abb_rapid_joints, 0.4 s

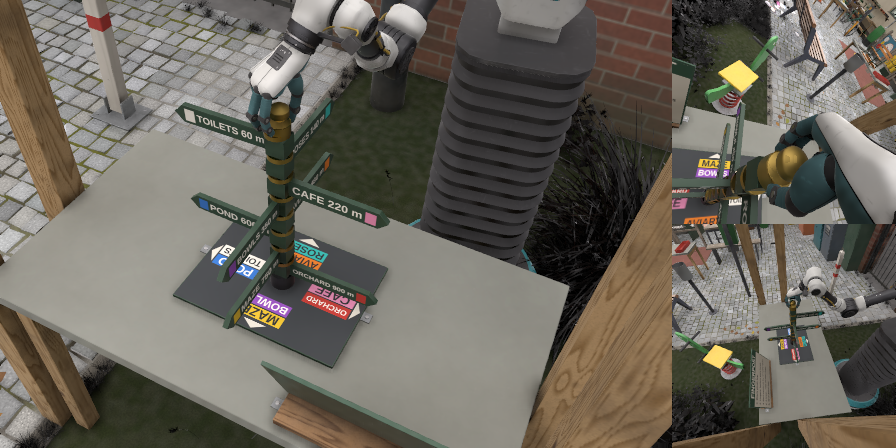R joints 54 18 81 -3 -101 22, 597 -413 459, 0 1 -100, 82 -57 0, 35, tips 14 22 124, 24 72 125, 6 73 125, -10 40 59, -21 40 54. Torso joints 447. Base. Camera 1460 -90 1187, -66 -16 -73, -28 96 4
MoveAbsJ [53.8,17.6,80.6,-3.5,-101.0,22.0], vmax, fine, tool0;
g_MoveTo 35.3;
Set_thumb [14.0,21.9,124.1];
Set_index [24.1,71.9,125.2];
Set_middle [6.2,72.6,125.2];
Set_ring [-9.5,40.0,59.0];
Set_little [-21.2,40.0,53.9];
Set_torso [447.5];
Set_base [0.0,0.0,0.0];

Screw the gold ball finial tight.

MoveAbsJ [64.5,8.6,55.3,-34.2,-107.4,63.2], vmax, fine, tool0;
g_MoveTo 19.9;
Set_thumb [17.3,39.3,120.1];
Set_index [22.8,64.0,123.5];
Set_middle [6.0,63.6,122.4];
Set_ring [-9.5,41.0,57.5];
Set_little [-21.4,41.5,51.0];
Set_base [-0.1,0.0,0.0];
